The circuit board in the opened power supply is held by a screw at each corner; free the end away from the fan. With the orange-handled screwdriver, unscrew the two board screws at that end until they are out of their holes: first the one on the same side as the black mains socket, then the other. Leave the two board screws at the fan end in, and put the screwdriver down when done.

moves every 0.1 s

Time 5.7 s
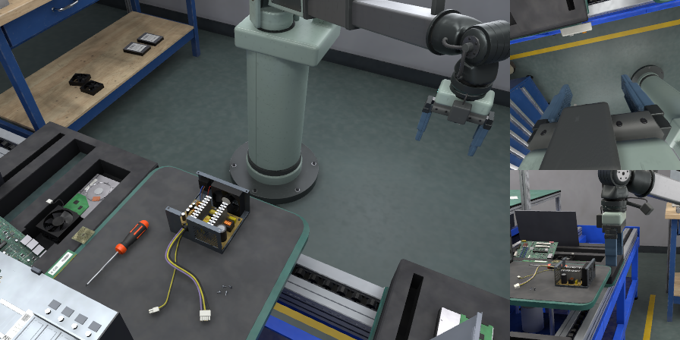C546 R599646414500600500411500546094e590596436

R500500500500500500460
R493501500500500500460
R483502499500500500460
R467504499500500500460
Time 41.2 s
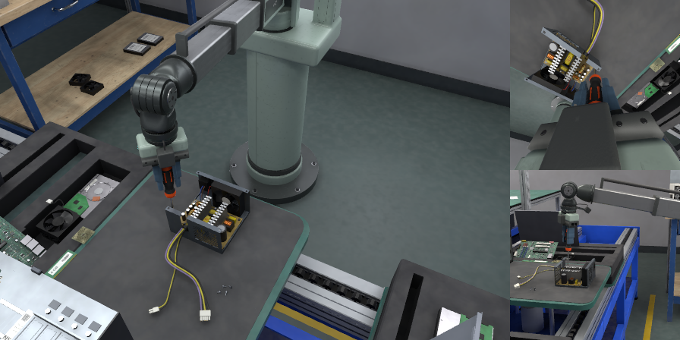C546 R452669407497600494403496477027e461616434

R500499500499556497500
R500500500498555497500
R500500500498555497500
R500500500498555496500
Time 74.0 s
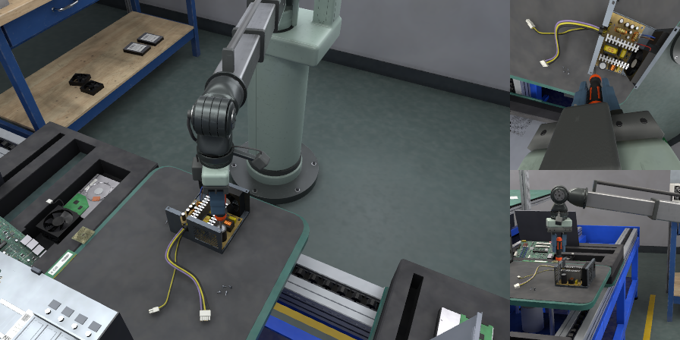C546 R480670392497600495487505599027e486617420

R500502500502445503500
R501502500502443503500
R501502500502443503500
R501502500502445503500
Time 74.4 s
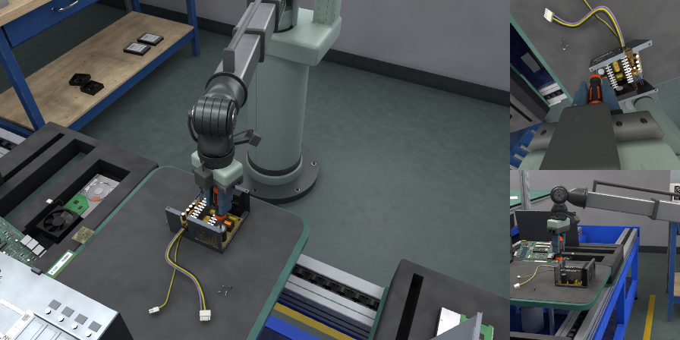C546 R481670392497600495418501558027e486617419

R500502500502445503500
R500502500502445503500
R500502500502444503500
R501502501502444503500
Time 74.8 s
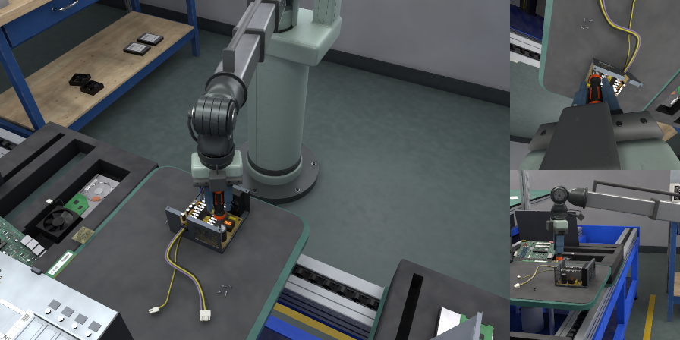C546 R481670392497600494402496480027e486617420

R501502501502443503500
R500502501502444503500
R500502501503445503500
R500502501502445503500
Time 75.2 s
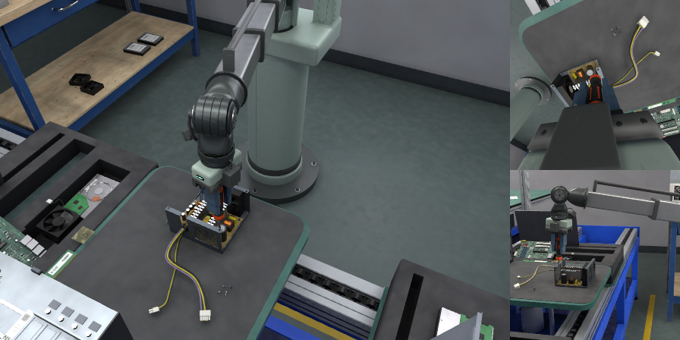C546 R481670392498600494449494414027e486617420

R500502501502443503500
R500502501502444503500
R500502501502445504500
R500502501502445504500
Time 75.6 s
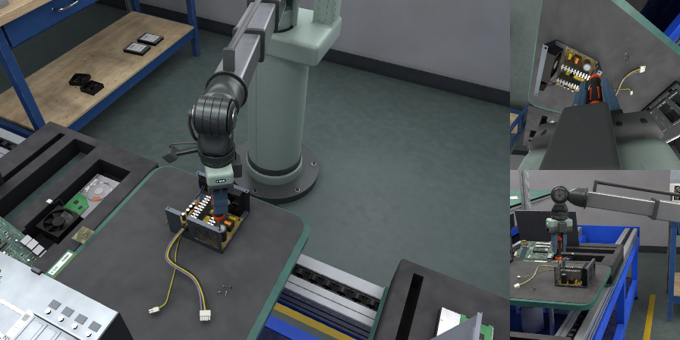C546 R481670392497600494529495404027e486617420

R499502501502444503500
R499502500502444503500
R499502500502449503500
R499502500501468502500
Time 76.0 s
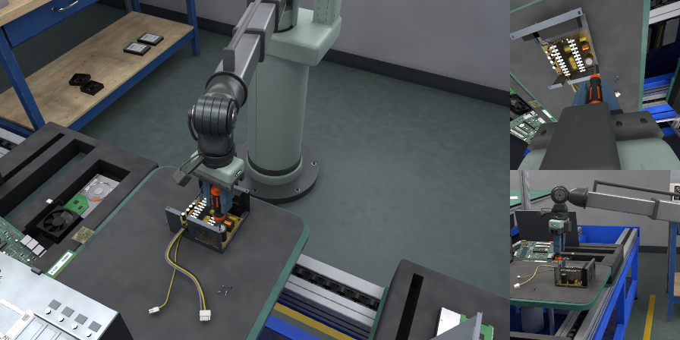C546 R481670392497600495589500455027e486617420

R499502500501487501500
hold
hold
R500500501
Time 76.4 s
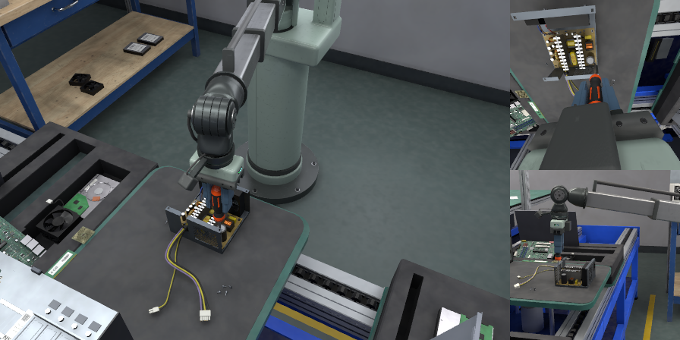C546 R481670392498600495594500465027e486617420

R500498500500503500500
R501497500499523499500
R501498500499543498500
R501499500499553497500
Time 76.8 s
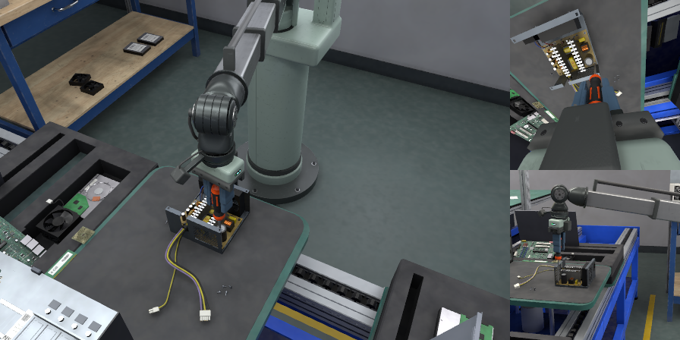C546 R481669393497600495577499436027e486617420

R500500499498555497500
R500500499498555498500
R500500499499555497500
R500500499499555497500
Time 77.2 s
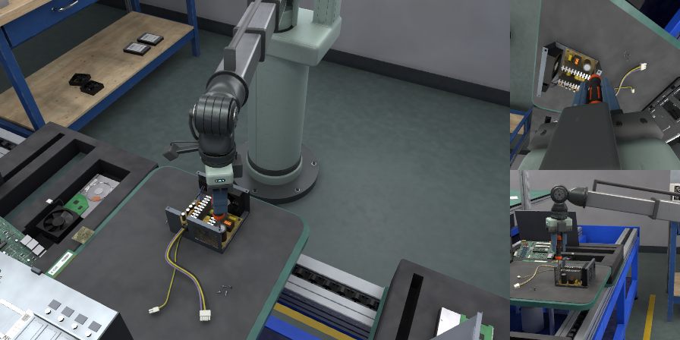C546 R481670392497600495505495400027e486617419

R500500499498554497500
R500499499498554497500
R499499500499555497500
R499500500499555497500
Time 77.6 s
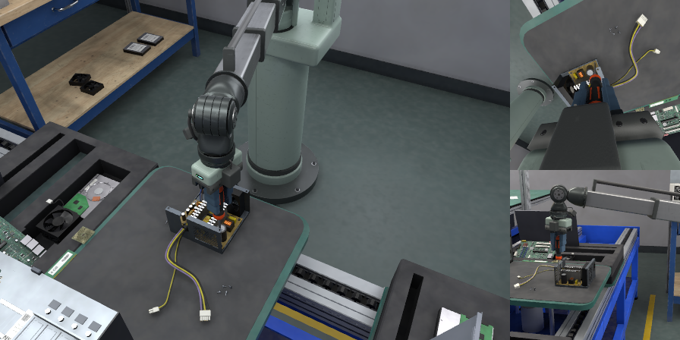C546 R481669392497600495430495429027e486616419

R499500500498555497500
R499500500498555497500
R500500500499555497500
R500500500499554497500
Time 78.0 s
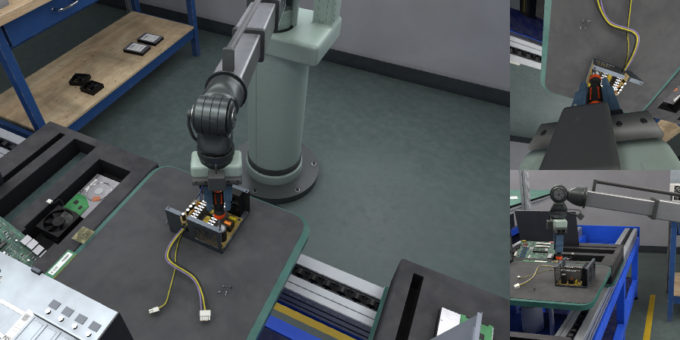C546 R481670392497600495400498505027e486617419

R499499500498554497500
R499499500498556497500
R499500500499555497500
R499500500499554497500
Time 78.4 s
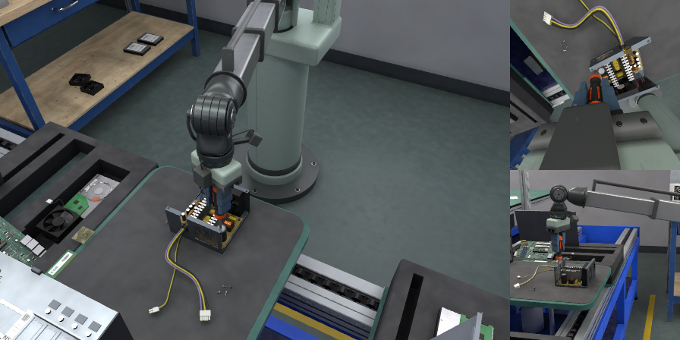C546 R480669392497600495436502577027e486617419

R500500501498554497500
R500500501498556497500
R500500501498556497500
R500500501499554497500
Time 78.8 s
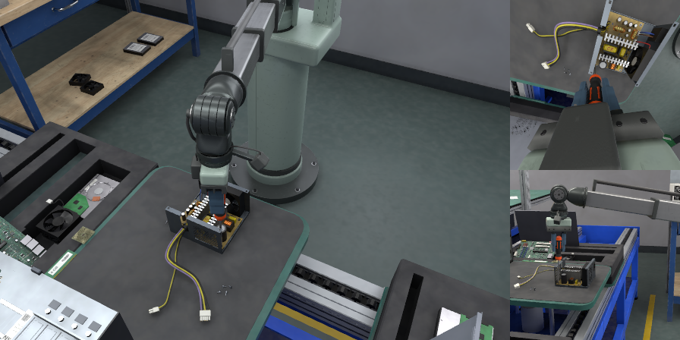C546 R480670392498600495513506599027e485617420

R500499501499555497500
R500499500499556497500
R501500501498551498500
R501503501499533499500
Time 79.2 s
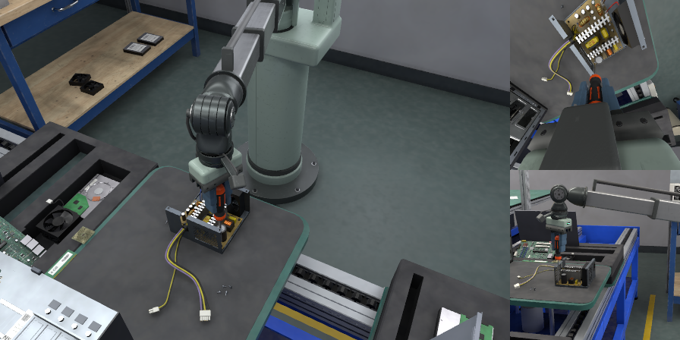C546 R481670392497600495581505559027e486617420

R500504500500507500500
R499503499501479501500
R499502499501456502500
R500502499501447503500
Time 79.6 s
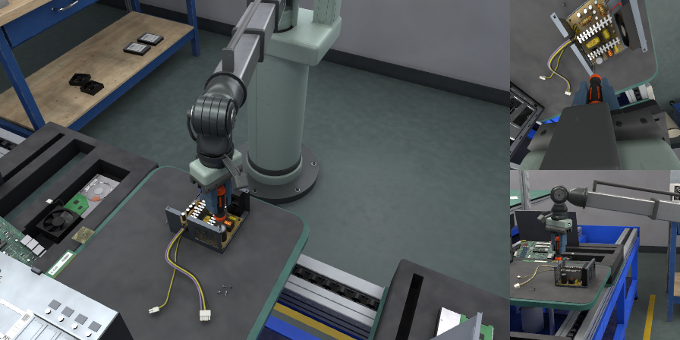C546 R480670392497600495565505576027e485617420

R500502499501445503500
R500502499502443503500
R500502499502443503500
R500502499502444503500
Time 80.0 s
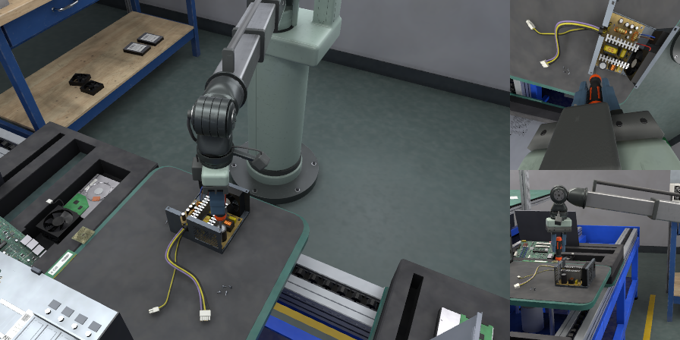C546 R480670392497600495488505599027e486617419

R500502499502444503500
R500502499502444503500
R500502500502444503500
R500502500502445503500
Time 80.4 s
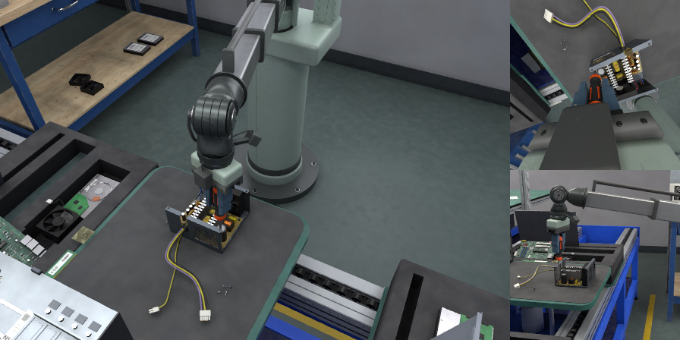C546 R481670392497600495419501559027e486617419

R501502500502444503500
R501502500502444503500
R501502500502444503500
R501502500502444503500
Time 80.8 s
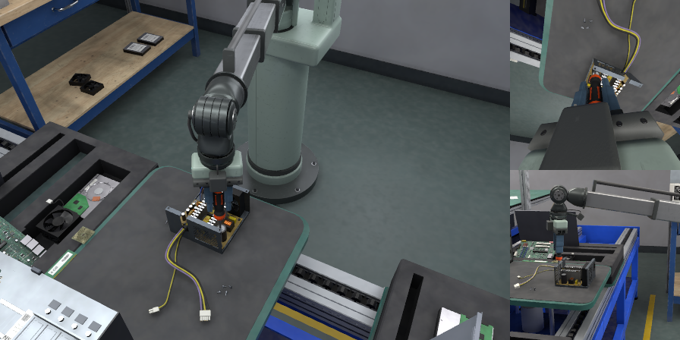C546 R481670392497600495402496480027e486617419

R501502500502444503500
R500502501502445503500
R500502501502445503500
R500502501502443503500
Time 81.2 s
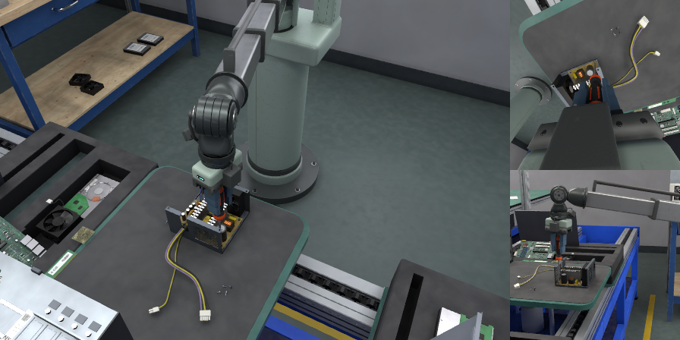C546 R481670392497600495449494414027e486617419

R500502501502444503500
R500502501502445503500
R500502501502444503500
R499502501502443503500
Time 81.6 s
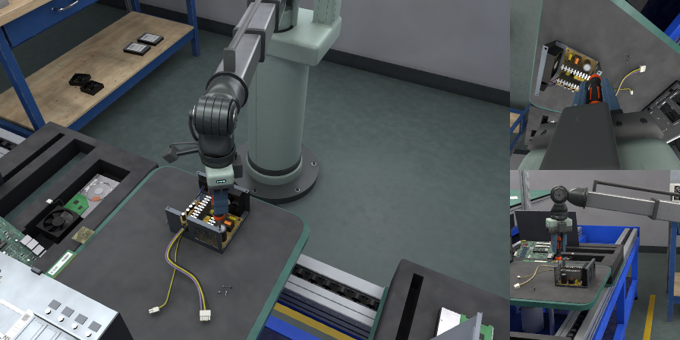C546 R481670392497600495529496404027e486617419

R499502501502444503500
R499502501502444503500
R499502501501448503500
R499502500501467502500
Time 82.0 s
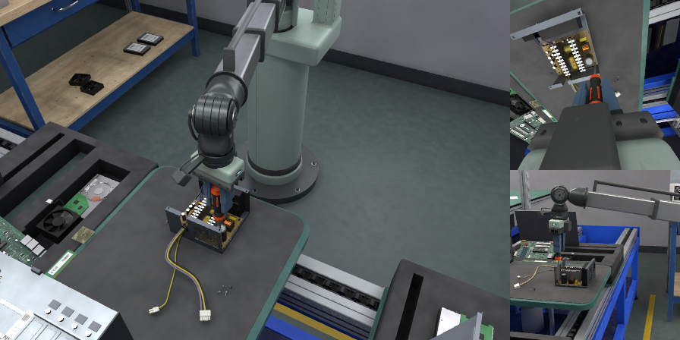C546 R481670393497600495589500455027e486617420

hold
R500502500500497500500
hold
hold
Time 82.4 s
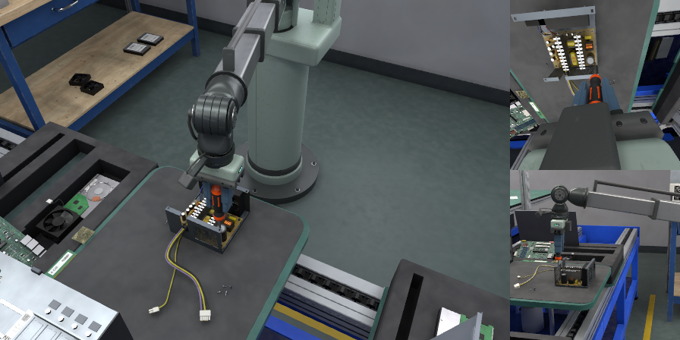C546 R481670393497600495593500464027e486617420

R500500499
R500498499500503500500
R500497500499522499500
R500498500499543498500
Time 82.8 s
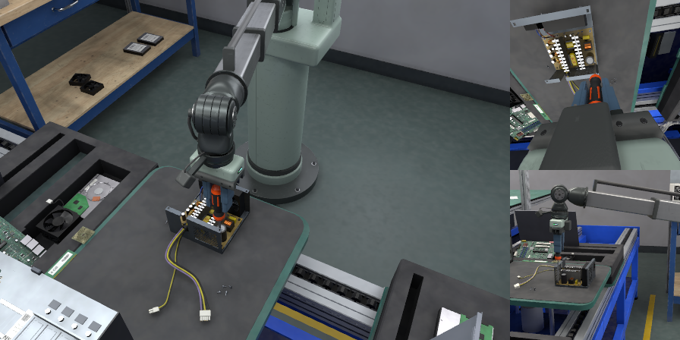C546 R481669392497600495587500452027e486617420

R501500500499553497500
R501500499499555497500
R500499499498555497500
R500499499498555497500
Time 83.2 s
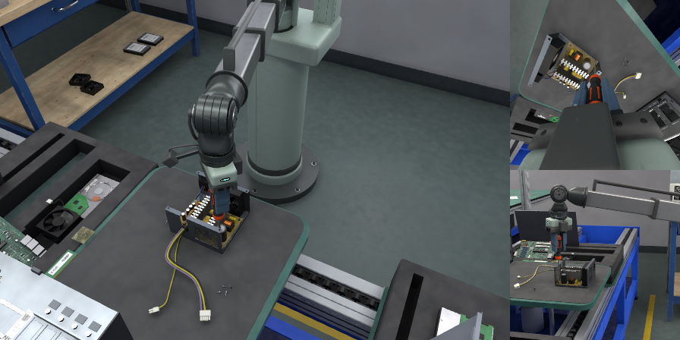C546 R481669392497600495525496403027e486616420

R500500500499555497500
R500500499499555497500
R500500499499556497500
R500500499498555497500
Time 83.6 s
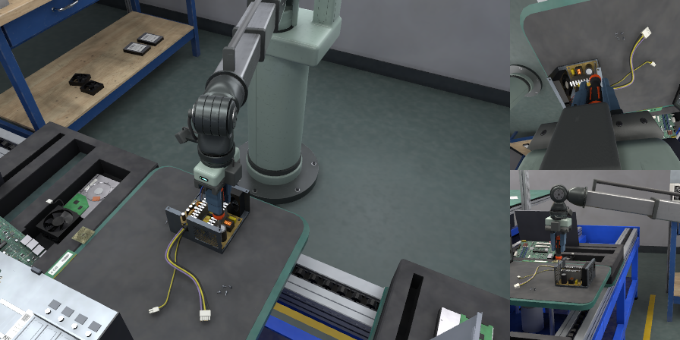C546 R481669392498600495446495416027e486616419

R499500500498555497500
R499499500499555497500
R499499500499554497500
R499500500499555497500
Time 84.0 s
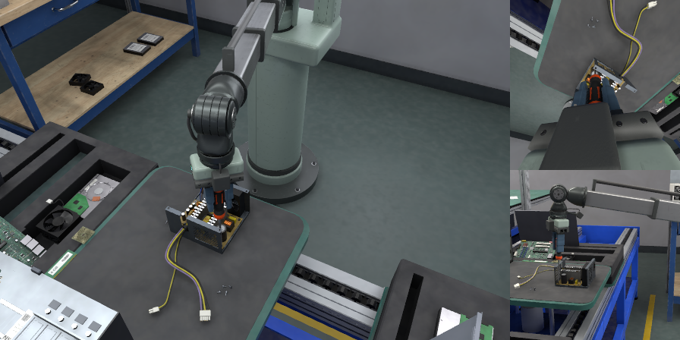C546 R481669392498600495401497483027e486616419

R499500500498555497500
R500500500498554497500
R500499500499556497500
R499500500499554497500
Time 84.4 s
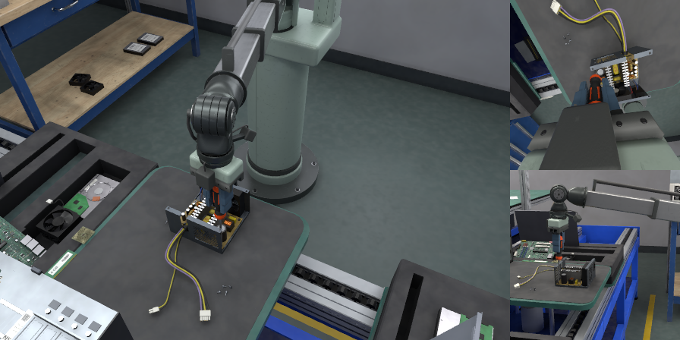C546 R481669392498600495422501562027e486616419

R499500501498554498500
R499500501498555497500
R500499501498555497500
R500500501499555497500
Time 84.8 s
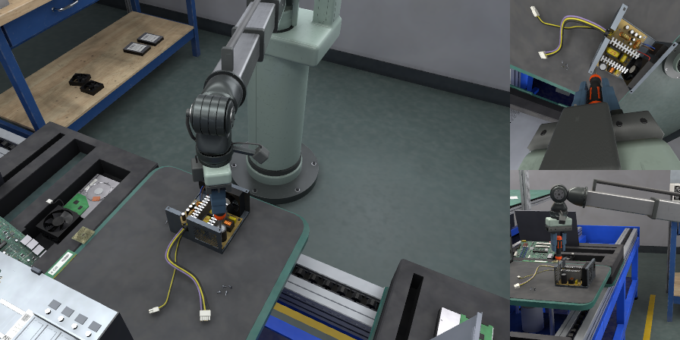C546 R480669392497600495492505600027e485616419

R501500501499555497500
R500500500498556497500
R500499501498554497500
R500500501498551497500
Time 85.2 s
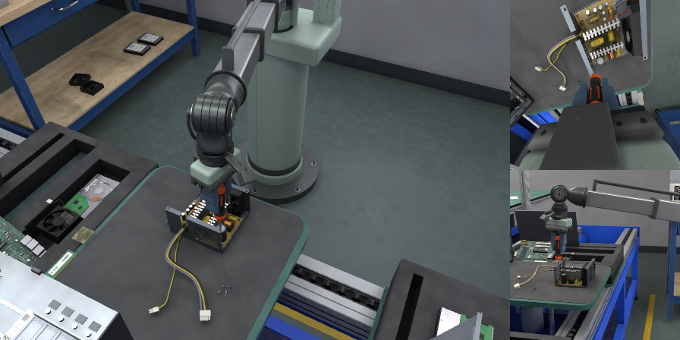C546 R480669392497600495567505574027e485616420

R500502500499533498500
R500504500500507500500
R500503500501479502500
R500502500502457503500
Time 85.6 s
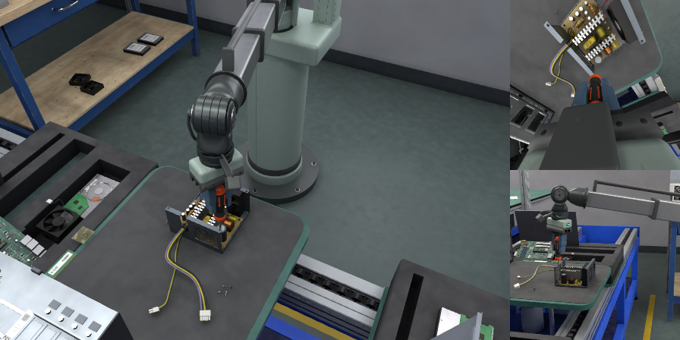C546 R481670392497600495578506563027e486617420

R499502499502447503500
R499502499502444503500
R499502499502444503500
R500502499502444503500
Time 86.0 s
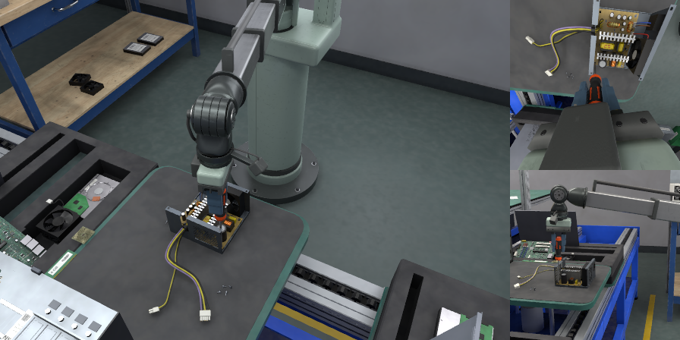C546 R480670392497600495508505600027e485617419

R500502500502445503500
R500502500502444503500
R500502500502444503500
R500502499502444503500
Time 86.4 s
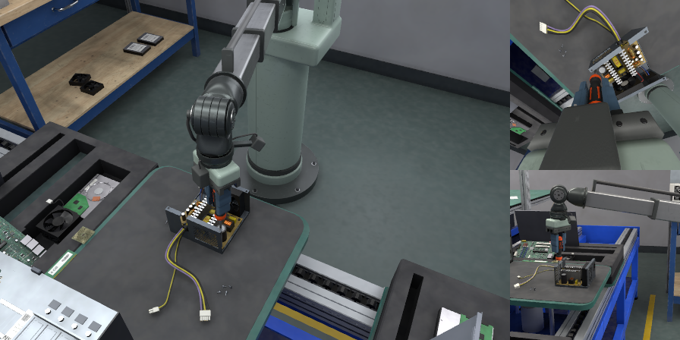C546 R481670392498600495432502573027e485617419

R501502500502445503500
R501502500502444503500
R501502500501443503500
R500502500502445503500
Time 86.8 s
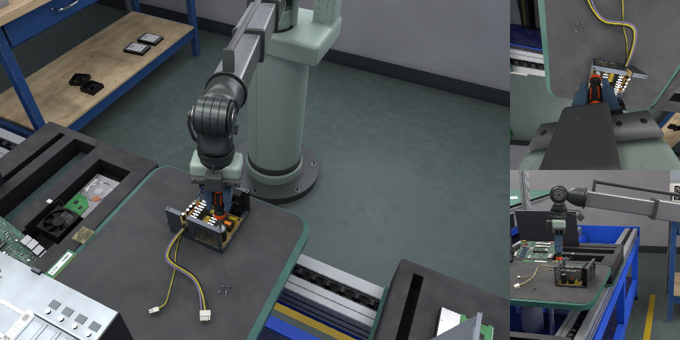C546 R481670392497600495400497499027e486617419

R501502500502445503500
R501502500502444503500
R501502501501443503500
R500502501501445503500
